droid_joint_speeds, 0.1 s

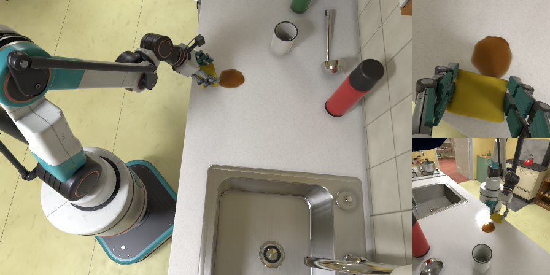R joints -16 14 146 -27 63 -132, 572 50 939, 55 -26 -79, -42 -91 0, 71. Torso joints 47. Camera 207 -381 1897, 20 25 -95, 77 -64 0

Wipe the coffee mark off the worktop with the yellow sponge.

[0.00, 0.00, 0.00, 0.00, 0.00, 0.00, 0.41, 0.000]
